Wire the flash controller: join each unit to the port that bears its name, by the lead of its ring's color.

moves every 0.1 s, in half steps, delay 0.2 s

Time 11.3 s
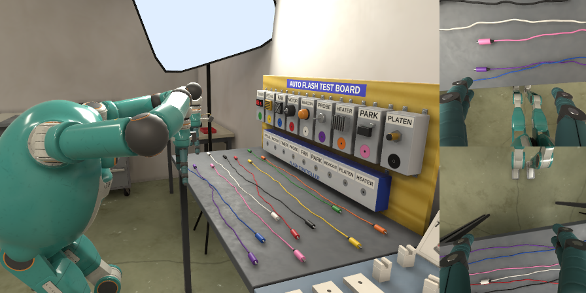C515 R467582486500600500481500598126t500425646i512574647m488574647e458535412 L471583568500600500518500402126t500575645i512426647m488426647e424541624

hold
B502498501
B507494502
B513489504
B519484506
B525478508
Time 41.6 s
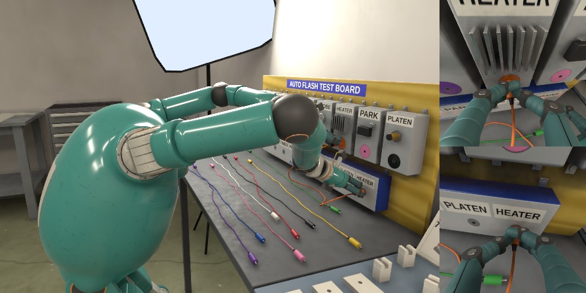C515 R603594474578553533545489411000t500493643i512497642m488515647e534524396 L595563500584553511512502401000t500507642i512504643m488485647e501526553

Li500516489
L525508516
hold
hold
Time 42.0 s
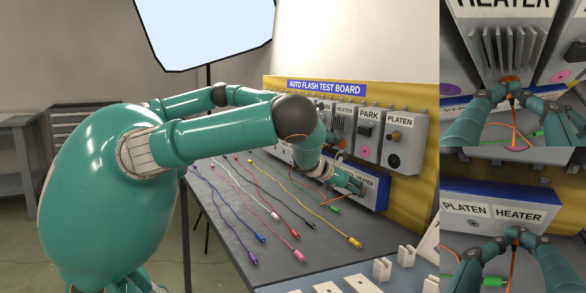C515 R603594474578553533545490411000t500493642i512496642m488514647e535524396 L595563500584553511512502401000t500506642i512505643m488485647e502527553

R514500501500500500500t500513493i500493496m500485494 L513504507t500487493i500508495m500515494
R504500500t500501500i500499500m500499500e498494498 L502502502t500499500i500501500m500501500
R502500500t500499500i500501500m500501500e498494500 L500500500t500501500i500499500m500499500
Rt500498500i500502500m500502500 Lt500502500i500498500m500498500
R500500500t500497500i500503500m500503500 L500500500t500503499i500497499m500497499
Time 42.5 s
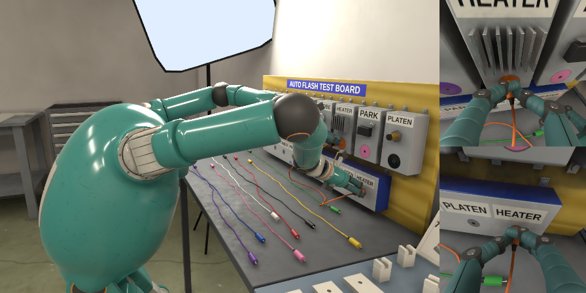C515 R603594474578553533545490411000t500492643i512497643m488516647e534523396 L595563500584553512513502401000t500508643i512503644m488484647e502526553

R492498499t500493500i500512501m500505499 L494500498t500507501i500488501m500494500
R482494497t500493502i500516503 L484496495t500507502i500482502
R472490496t500493502i500516503m500501499 L473492492t500507503i500483503m500498500
R462484497t500495502i500511503m500498500 L465486489t500505502i500488502m500502500
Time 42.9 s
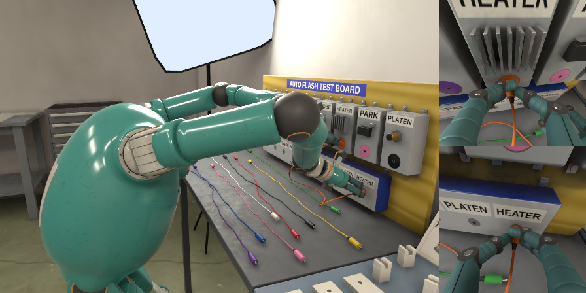C515 R602594474578553533545489411007t500487643i512503643m488520647e534523396 L594563500584553512513502401007t500513643i512497644m488480647e501526553

R456476499i500507502 L459480485
R456464501e485474489 L453470483m500503500
R460452501e481466487 L447462484
R464438503e477460484 L441456482
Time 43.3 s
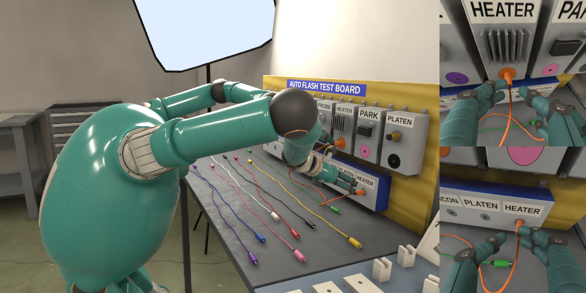C515 R593590474578553533545490411020t500481645i512517646m488519647e532521392 L586559497584552512513502401020t500518645i512483646m488480647e500523555

R468428502e473456482 L438452478
R468424496e468458476 L436452479
R465428493e468466472 L436456479
R467440490e470474474 L442464480
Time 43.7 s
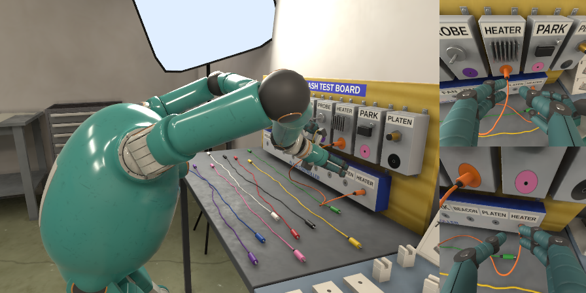C515 R586575474578553533545489411020t500481645i512518646m488519647e527513389 L573549493585552512513502401020t500519645i512482646m488482647e497516556

R471454490e474480478 L453472483
R475476492e483488483 L469486490
R482486495 L481488493
hold
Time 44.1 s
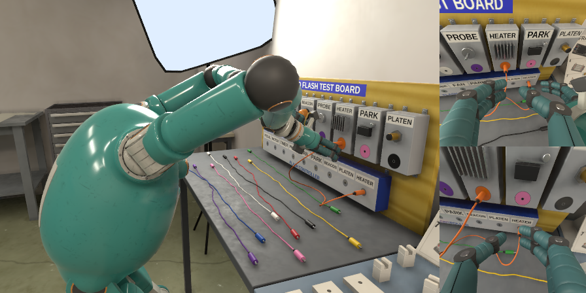C515 R579563472578553533545489411020t500481645i512518646m488519647e520507384 L561542489584552512513502401020t500519645i512482646m488482647e494510555

hold
hold
R500500500
hold
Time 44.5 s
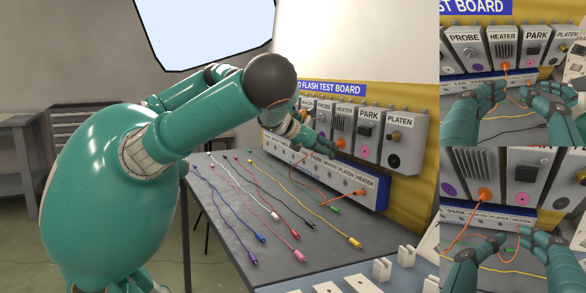C515 R577562471578553533545489411020t500481645i512518646m488519647e519506382 L560541488584552512513502401020t500519645i512482646m488482647e494508554

B500503500
B501507500
B501512500
B502516500
B502521500
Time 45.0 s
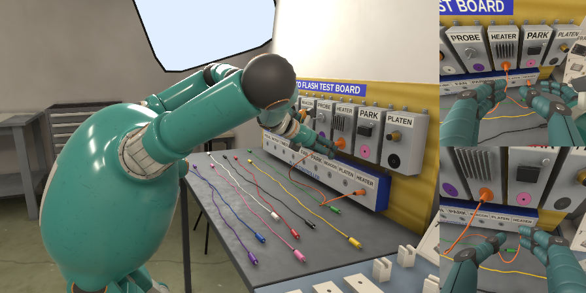C515 R577562473578553533545489411020t500481645i512518646m488519647e519506384 L559541490584552512513502401020t500519645i512482646m488482647e494508556

B503525500
B503528500
B504531500
B504533501
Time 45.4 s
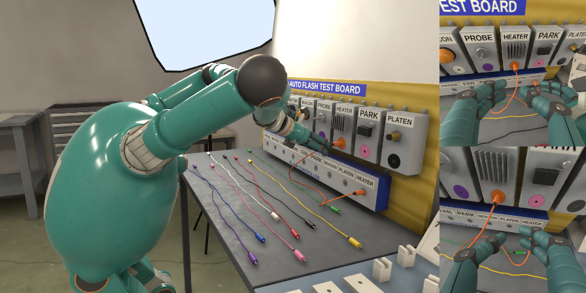C515 R575562482578553533545489411020t500481645i512518646m488519647e517506392 L557541500584552512513502401020t500519645i512482646m488482647e492508564

B504535501
B504536500
B504537500
B504537500
